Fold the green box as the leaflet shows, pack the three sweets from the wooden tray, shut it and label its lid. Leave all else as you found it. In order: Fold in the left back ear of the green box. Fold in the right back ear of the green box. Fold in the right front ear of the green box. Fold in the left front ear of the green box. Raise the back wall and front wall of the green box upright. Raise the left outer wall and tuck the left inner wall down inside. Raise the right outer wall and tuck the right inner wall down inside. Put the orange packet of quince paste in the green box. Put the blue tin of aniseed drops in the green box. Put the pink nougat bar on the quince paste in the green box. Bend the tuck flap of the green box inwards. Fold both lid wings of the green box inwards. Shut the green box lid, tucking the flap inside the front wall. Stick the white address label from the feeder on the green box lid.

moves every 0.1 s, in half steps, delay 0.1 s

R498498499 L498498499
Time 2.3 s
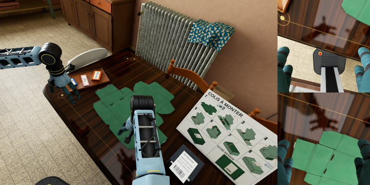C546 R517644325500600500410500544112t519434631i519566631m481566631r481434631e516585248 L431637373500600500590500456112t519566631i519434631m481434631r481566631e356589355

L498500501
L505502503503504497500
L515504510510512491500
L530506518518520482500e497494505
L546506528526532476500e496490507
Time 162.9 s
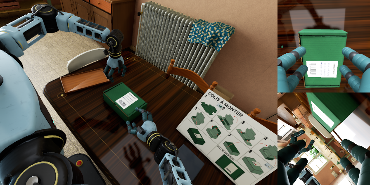C546 R518638345456532584454572448059t518462631i519537631m481538631r481462631e534579234 L488632409503600502572497570060t518538631i519462631m481462631r481538631e411569420

hold
hold
hold
hold
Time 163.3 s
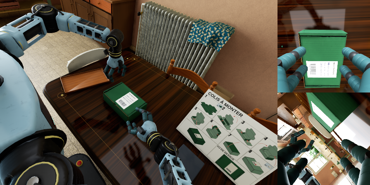C546 R518638345456532584454572448059t518462631i519537631m481538631r481462631e534579234 L488632409502600502572497570060t518538631i519462631m481462631r481538631e411569420

hold
hold
hold
hold
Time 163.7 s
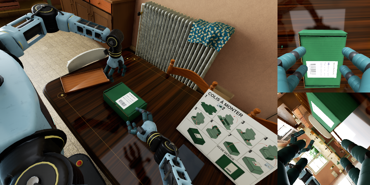C546 R518638345456532584454572448059t518462631i519537631m481538631r481462631e534579234 L488632409502600502571497570060t518538631i519462631m481462631r481538631e411569420

done
